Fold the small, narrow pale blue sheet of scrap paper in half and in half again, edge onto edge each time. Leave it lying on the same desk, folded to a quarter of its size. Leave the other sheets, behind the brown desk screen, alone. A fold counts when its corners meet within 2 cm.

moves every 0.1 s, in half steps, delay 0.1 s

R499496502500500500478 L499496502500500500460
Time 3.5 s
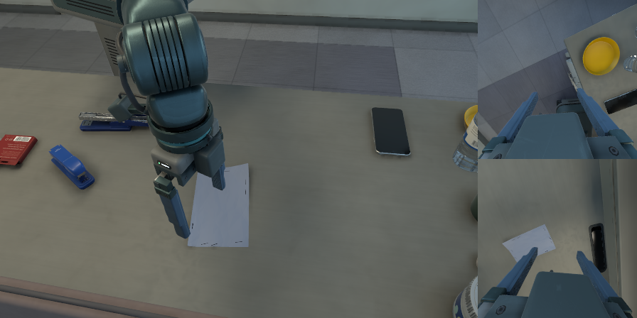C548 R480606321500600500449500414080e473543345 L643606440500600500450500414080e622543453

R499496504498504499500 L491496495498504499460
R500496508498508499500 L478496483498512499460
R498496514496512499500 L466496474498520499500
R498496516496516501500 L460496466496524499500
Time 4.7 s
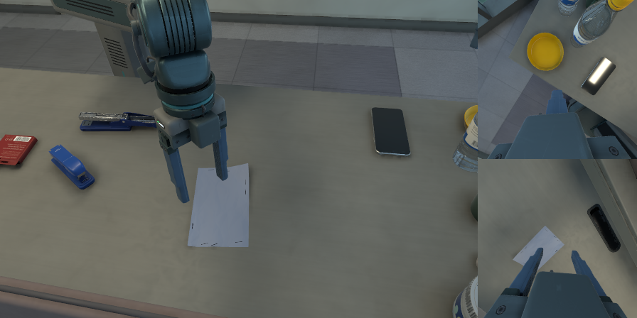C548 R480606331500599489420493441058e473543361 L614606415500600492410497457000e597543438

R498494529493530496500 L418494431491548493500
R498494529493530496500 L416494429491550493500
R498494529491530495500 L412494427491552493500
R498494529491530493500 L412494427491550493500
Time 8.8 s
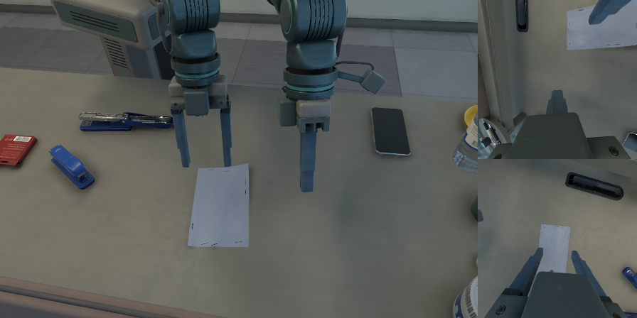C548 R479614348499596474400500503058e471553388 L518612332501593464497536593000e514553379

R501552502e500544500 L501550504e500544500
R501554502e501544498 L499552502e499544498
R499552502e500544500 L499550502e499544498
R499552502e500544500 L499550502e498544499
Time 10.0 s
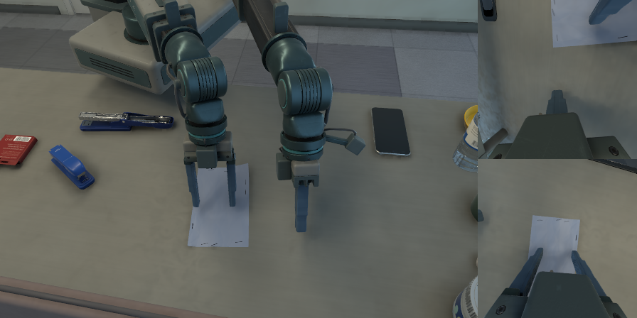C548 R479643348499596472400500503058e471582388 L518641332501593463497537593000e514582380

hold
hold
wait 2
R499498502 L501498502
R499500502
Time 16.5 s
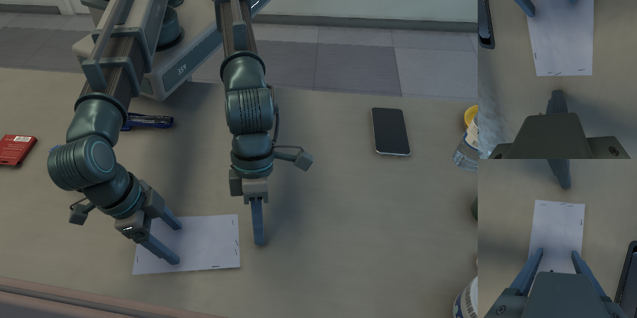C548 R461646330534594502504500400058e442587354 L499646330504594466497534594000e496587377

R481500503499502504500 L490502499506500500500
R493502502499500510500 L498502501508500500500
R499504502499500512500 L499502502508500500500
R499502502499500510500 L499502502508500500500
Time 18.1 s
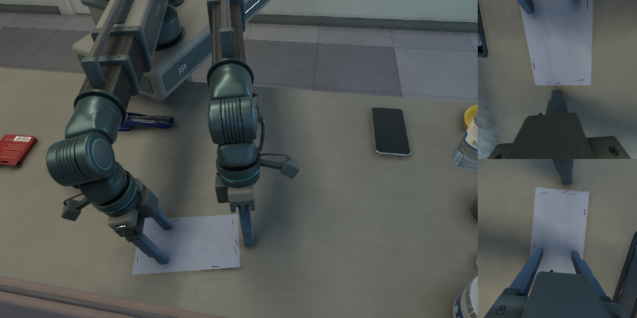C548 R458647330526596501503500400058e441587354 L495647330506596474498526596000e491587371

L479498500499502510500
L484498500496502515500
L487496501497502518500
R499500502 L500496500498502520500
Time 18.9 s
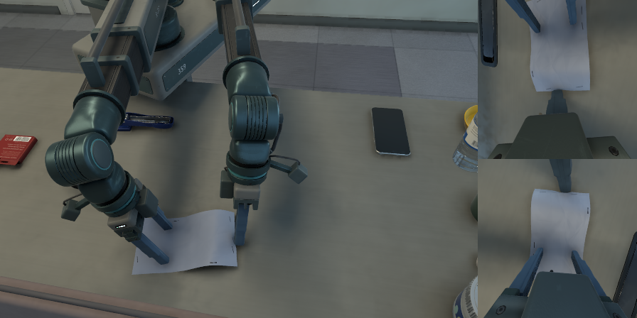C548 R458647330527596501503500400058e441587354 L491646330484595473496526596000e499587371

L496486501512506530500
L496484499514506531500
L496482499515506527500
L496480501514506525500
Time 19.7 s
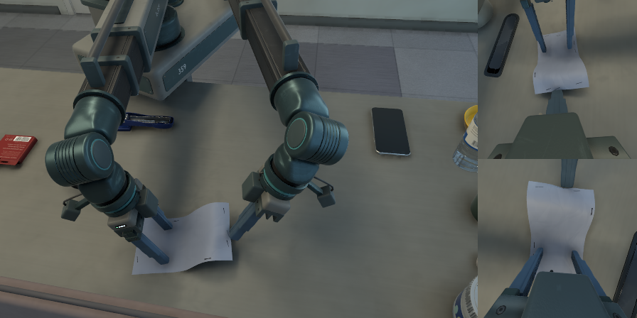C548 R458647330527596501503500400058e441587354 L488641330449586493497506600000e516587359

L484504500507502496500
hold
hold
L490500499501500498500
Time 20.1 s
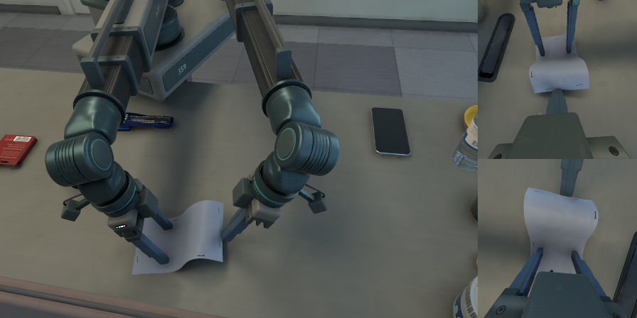C548 R458647330527596501503500400058e441587354 L485641330451587499498500600000e513587355

L480502498501500496500
L471504498500500494500
R499498502 L467504499500500494500
L465504498
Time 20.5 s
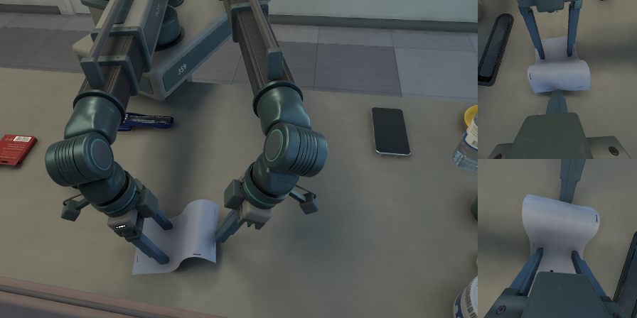C548 R458647330527596501503500400058e441587354 L482642330453588499498500600000e508587355

R499498502500500500500 L469502500501500496500
L471502500
L473498501
L479490500498500508500
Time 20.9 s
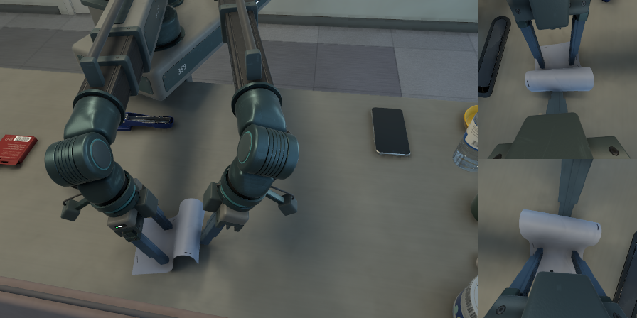C548 R458647330527596501503500400058e441587355 L474643330455590500498499600000e501587355

L483482501498500516500
L485480500499498518500
L485480500500500516500
L487480501500500516500
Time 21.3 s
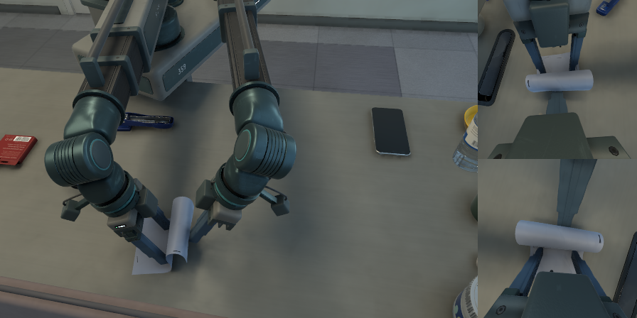C548 R458647330527596501503500400058e441587355 L470640329448585499498500600000e501587355

L489480503500500515516
L492488506
L496494507
L498496506
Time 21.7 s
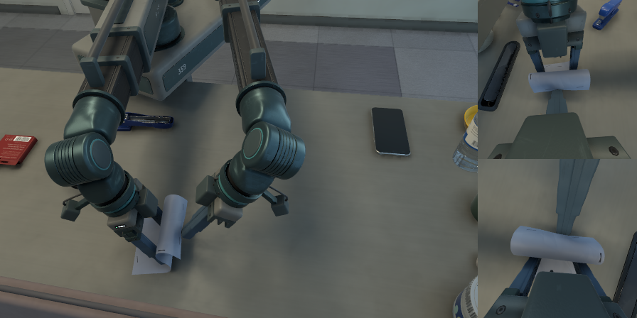C548 R458647330527596501503500400058e441586355 L468637330441580499498500600000e503586355

hold
hold
hold
hold
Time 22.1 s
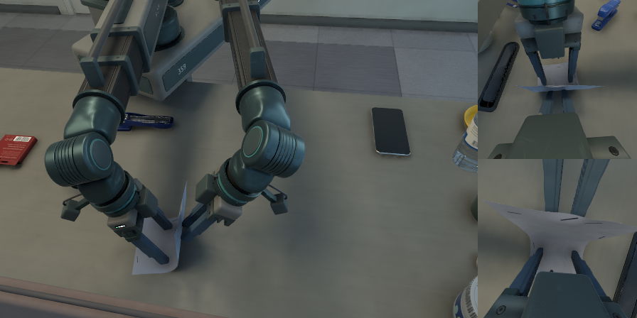C548 R458647330527596501503500400058e441586355 L468637330440580499498500600016e503586356

L499498502
hold
L499496502499500502500
hold
L501498502
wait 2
L499498502500500500500
L499498502500500500532
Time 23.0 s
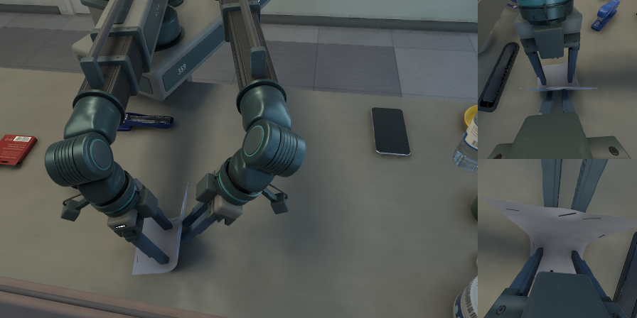C548 R458647330527596501503500400058e441586355 L468637331440580499498500600016e503586356

L499500502
hold
L501500504501500498500
L500502506
L498500506
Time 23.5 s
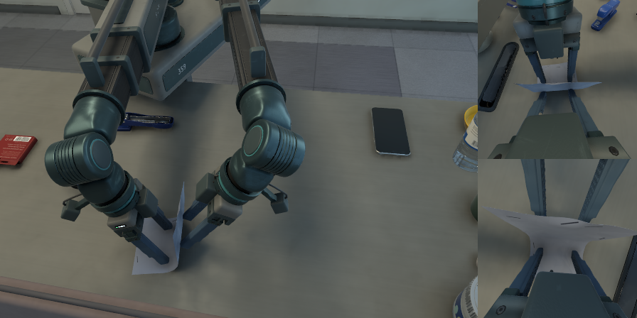C548 R458647330527596501503500400058e441586355 L468637331441580499498500600048e503586357

L493500504
L481498501
L473498501
L475500501499500498500
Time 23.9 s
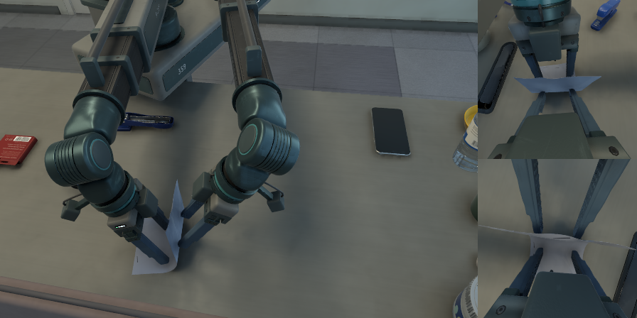C548 R458647330527596501503500400058e441586355 L466637332441581499498500600048e501586357

L483504501499500496500
L489508501500500492500
L496512501501500490500
L500514500499500487500
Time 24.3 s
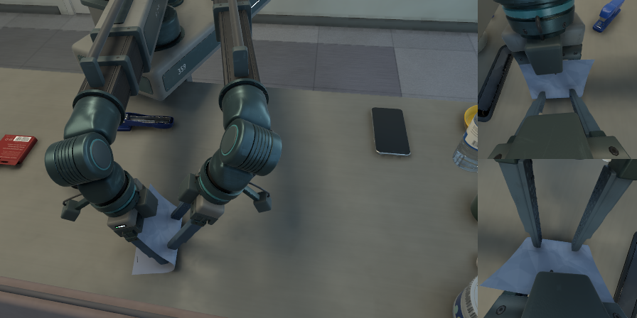C548 R458647330527596501503500400058e441586355 L462639332444583499498500600048e496586357

L506514500499500487500
L510510503501500490500
L508508502500500492500
hold
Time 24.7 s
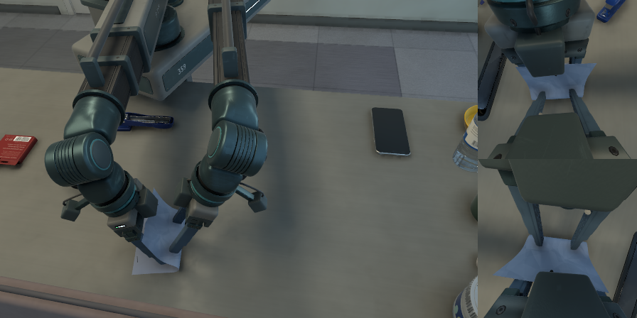C548 R458647330527596501503500400058e441586355 L462641331451587499498500600048e493586357

hold
hold
L499498502500500500510
hold
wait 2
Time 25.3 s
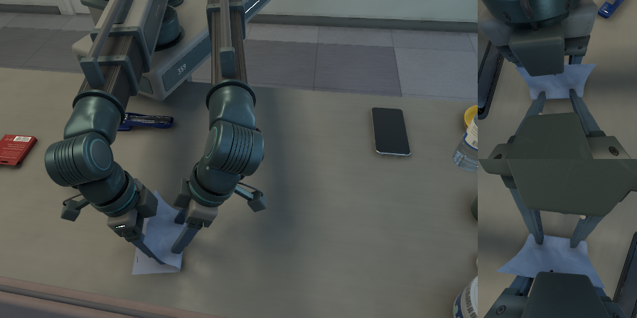C548 R458647330527596501503500400058e441586355 L463642332454589499498500600048e492586357

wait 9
L502498501500500500490
L502498501500500500490
L500498500500500500490
hold
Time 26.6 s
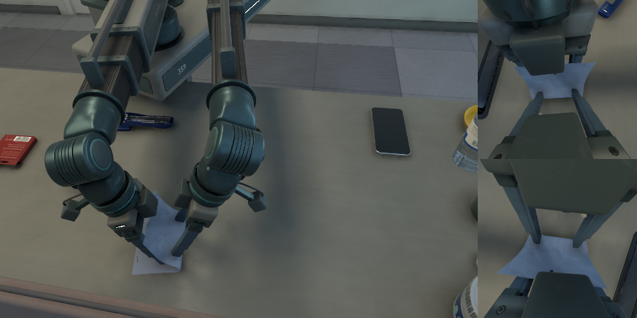C548 R458647330527596501503500400058e441586355 L463642331454589499498500600058e492586357

L499498502500500500490
L499498502499500502490
L499498502499500502490
L500498500500500500490
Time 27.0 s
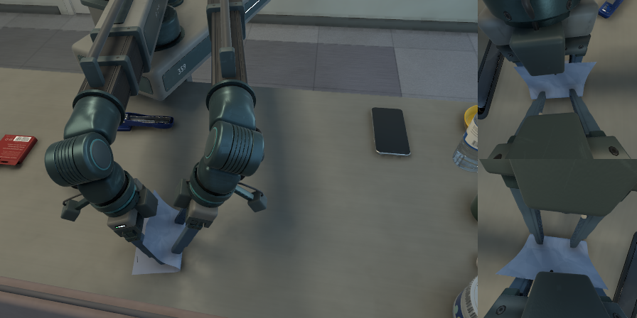C548 R458647330527596501503500400058e441586355 L463642331453589499498500600043e492586357

hold
L499498502
hold
L501498502500500500507
hold
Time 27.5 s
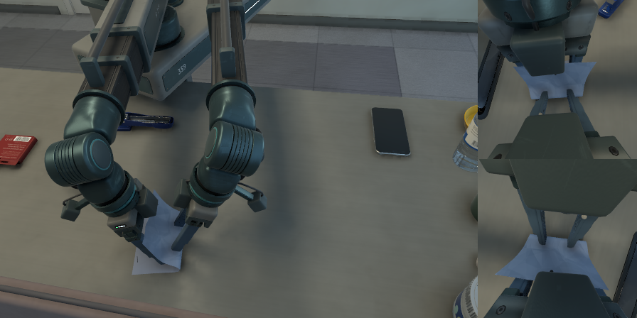C548 R458647330527596501503500400058e441586355 L463642331454589499498500600038e492586357

hold
L500498500500500500503
hold
hold
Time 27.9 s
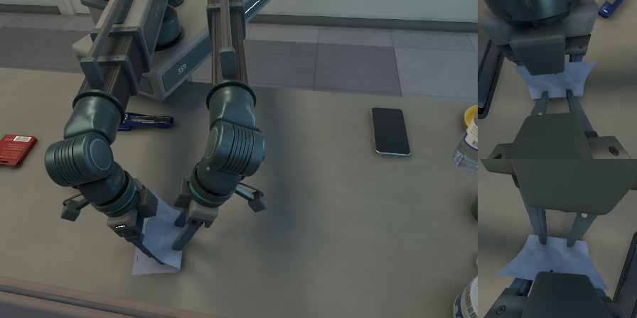C548 R458647330527596501503500400058e441586355 L463642331454589499498500600036e492586357

hold
hold
hold
L499498502499500502510
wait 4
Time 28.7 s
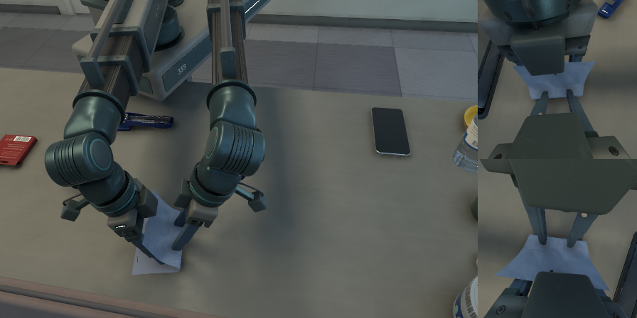C548 R458647330527596501503500400058e441586355 L463642331453588499498500600044e492586357

hold
L499498502500500500510
hold
hold
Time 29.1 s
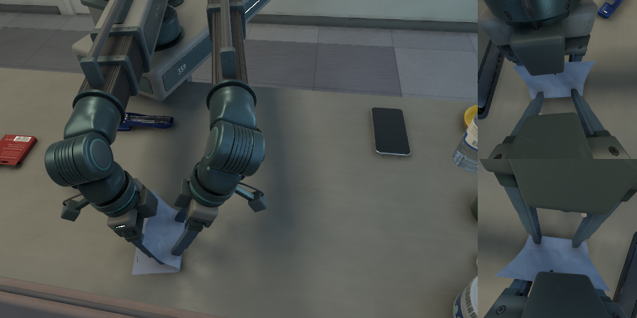C548 R458647330527596501503500400058e441586355 L463642332453588499498500600056e492586357

L500498500
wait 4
L499500502499500498490
L499504502500500494490
L499506502500500492490
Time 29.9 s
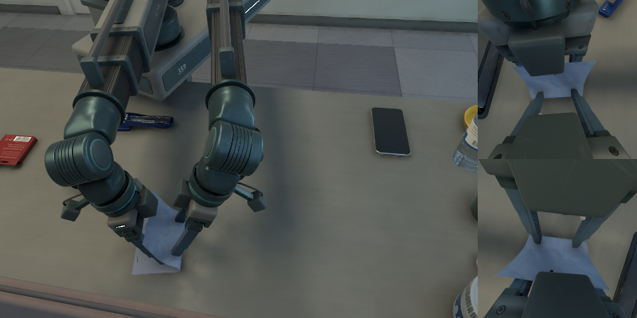C548 R458647330527596501503500400058e441586355 L463642331454589499498500600056e492586357

L502506501500500492500
L502504501500500494492
L500502500499500496500
hold
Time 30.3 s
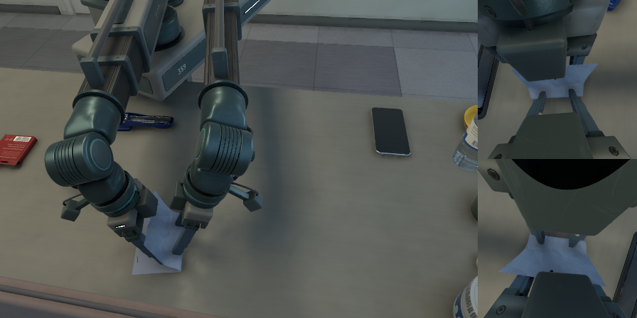C548 R458647330527596501503500400058e441586355 L463644331460591499498500600041e489586357

L499500502501500498510
hold
hold
hold
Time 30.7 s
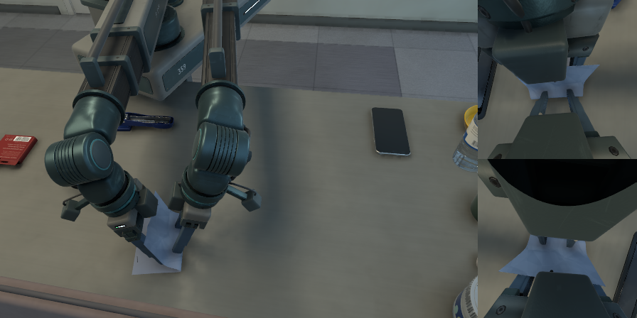C548 R458647330527596501503500400058e441586355 L463644332461592500498500600038e488586357

hold
hold
L502498501499500502508
hold
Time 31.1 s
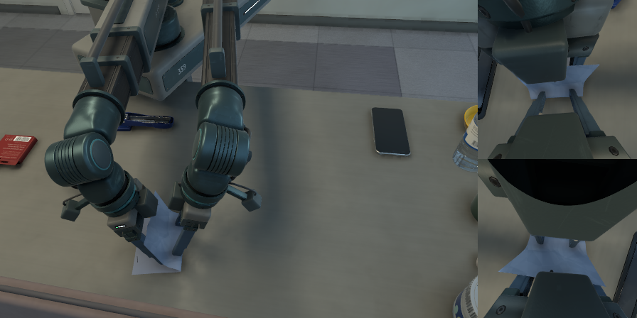C548 R458647330527596501503500400058e441586355 L463644332461592500498500600048e488586357

hold
hold
L498502501501500496500
L496504501500500494500
L494506500500500492500
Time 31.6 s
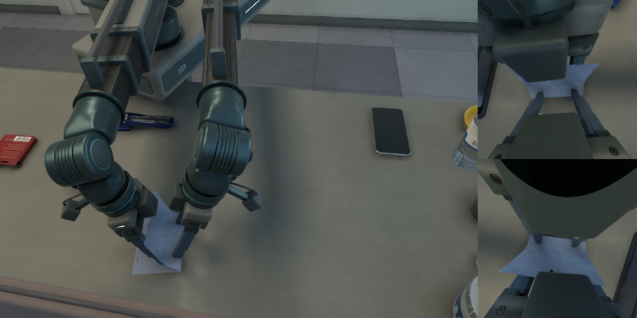C548 R458647330527596501503500400058e441586355 L463644331461592500498500600056e488586357

L494506500500500492500
R499494502500502494500 L496504501500500494500
R498490501499504487500 L499502502499500496500
R491486502500502485500 L499500502499500496500
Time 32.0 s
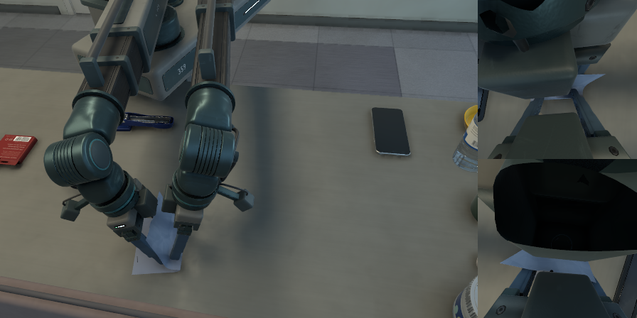C548 R457647330529596501503500400058e440587355 L462646331467594500498500600056e484587357

R485486502501500488500 L499500502500500494500
R475488501501500490500 L499500502500500494500
R466490501500500492500 L499500502499500496500
R460490501500500494500 L499498502501500496500
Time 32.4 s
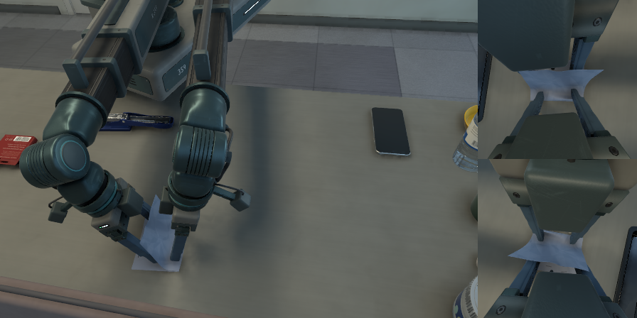C548 R454645330538593501502500400058e433587355 L462647331471596500498500600056e481587357

R456492500499500496500 L499498502501500496500
R451492499499500496500
R446492499502500494500
R444494501502500494500
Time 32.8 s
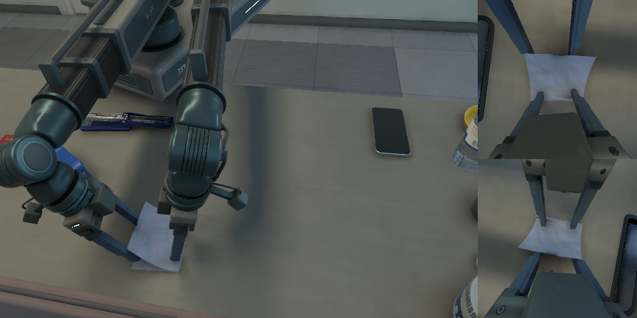C548 R445644330542591500502500400058e423587354 L462647331473596499498500600056e480587357

R446494499499500496500
R458494501499500496500
R471496500
R485498500
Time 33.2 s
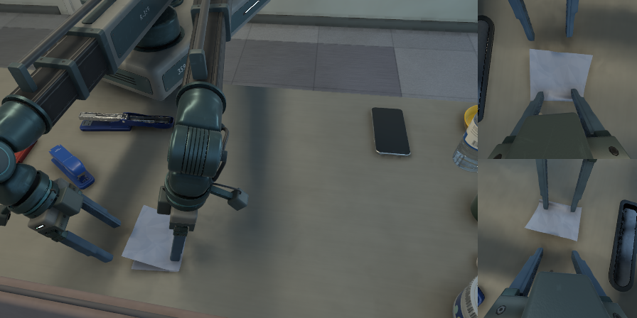C548 R434643330545589500501500400058e412587354 L462647331473596500498500600056e480587357

R496498501
hold
hold
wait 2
R502498499
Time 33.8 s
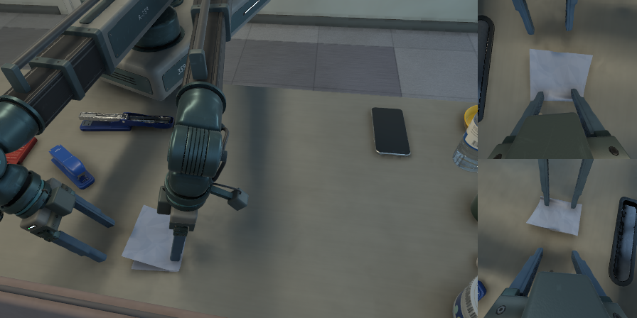C548 R431643330546589501502500400058e410587353 L462647331473596500498500600056e480587357

hold
hold
hold
L499494502500500506500
L499488502500500515500
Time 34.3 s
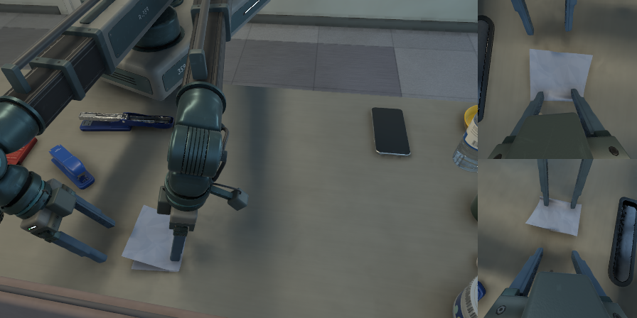C548 R432643329545589501502500400058e411587353 L462647331473596500498500600056e480587357

L499480502500500523500
L501474502499500527500
L501474502499500525500
L501476502498500520500
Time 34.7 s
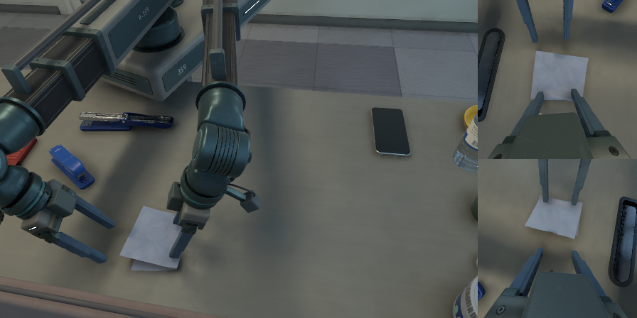C548 R432643329545589501502500400058e411587353 L462644331459591499498500600056e488587357

hold
L499492502
hold
hold
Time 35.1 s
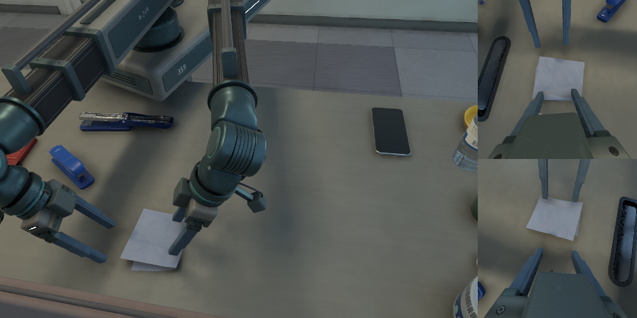C548 R432643329545589501502500400058e411587353 L462641331451587499498500600056e492587357

L501496502500500500500
hold
hold
L501496496500502500460
L503498488498506499460
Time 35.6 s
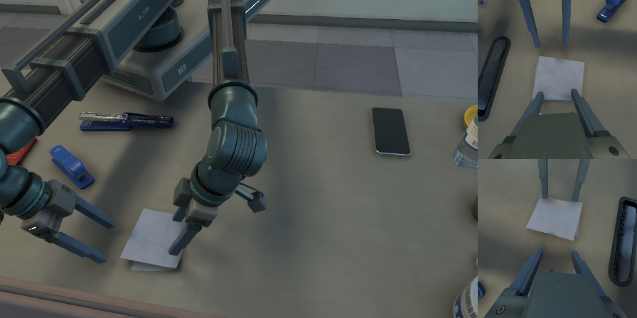C548 R432643329545589501502500400058e411587353 L462641331451587499498500600056e493587357

L507500481499510498460
L508500479499512496500
L507502481499512496462
L504502487502510494500
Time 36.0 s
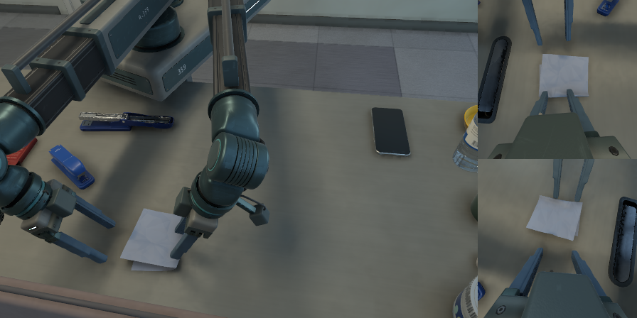C548 R432643329545589501502500400058e411587353 L464642327453588502506501600030e493587352

L500506494501506490500
L496512499498502485500
L493512502497500481500
L493512504499500481500
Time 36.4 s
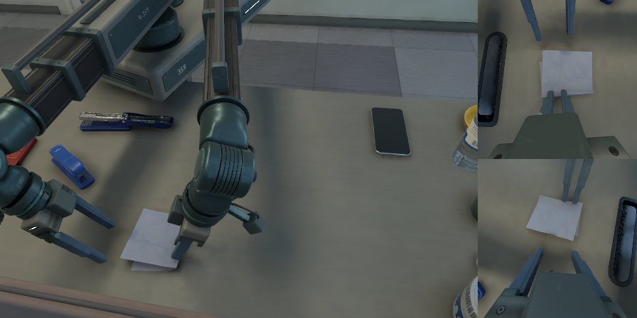C548 R432643329545589501502500400058e411587353 L463645326461592504510500600014e489587348

L493508502498500485500
L493504502499500489500
L498502501500500492500
L498500501500500494500
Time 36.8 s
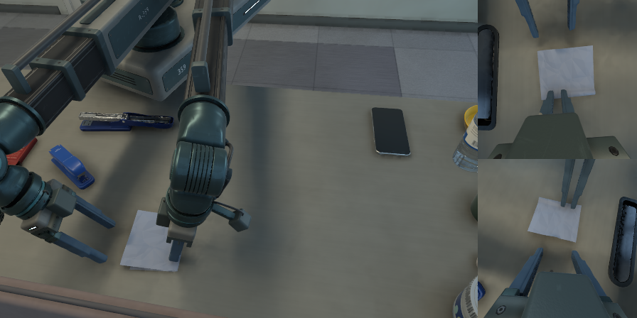C548 R432643329545589501502500400058e411587353 L462647326471596503510500600014e482587349

hold
hold
hold
hold
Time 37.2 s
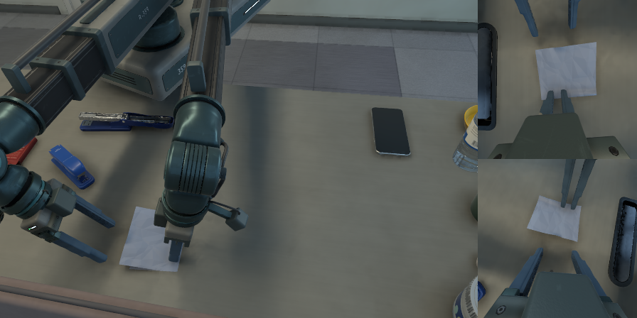C548 R432643329545589501502500400058e411587353 L462647326473596503510500600014e480587349

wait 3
L499494502500500508500
L499488504502500515500
L498480506502500521500
L500474506501500525500
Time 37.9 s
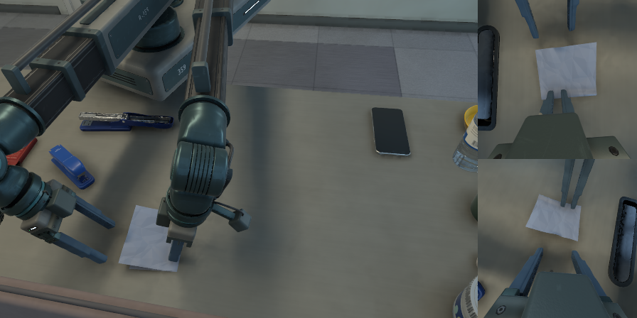C548 R432643329545589501502500400058e411587353 L462646326468595504510500600014e483587349

L502474509501500525500
L503476513501500519500
L508484523501500511500
L512492532
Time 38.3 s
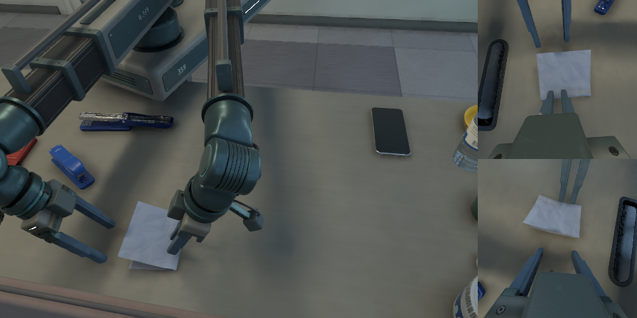C548 R432643329545589501502500400058e411587353 L462642327454588505510500600014e491587350

L513496535
L512500530499500498500
L507510519499500487500
L500518508498500479500
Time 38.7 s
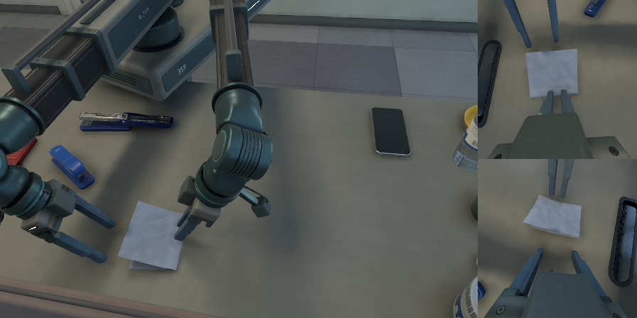C548 R432643329545589501502500400058e411587353 L464642334452587505510500600014e494587357

L493518502498500477500
L491514502498500479500
L493508502499500483500
L495504503499500489500
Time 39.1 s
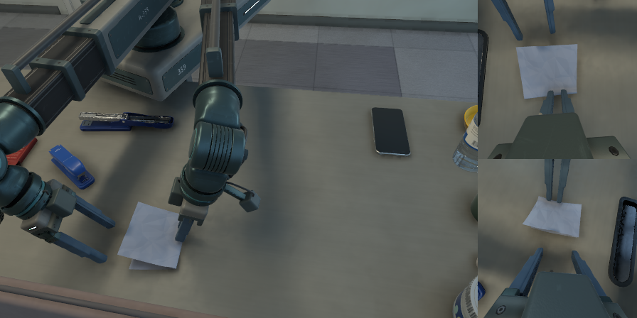C548 R432643329545589501502500400058e411587353 L464646335466594503510500600014e486587358

L498502501498500491500
hold
hold
hold
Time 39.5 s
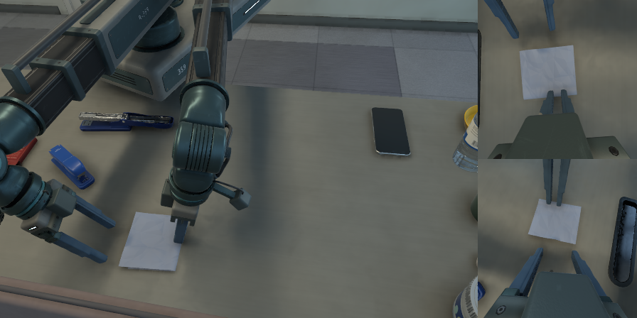C548 R432643329545589501502500400058e411587353 L463647335472596503510500600014e482587359

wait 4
L499498502
L499496502
L499492502500500506500
L499486502502500515512
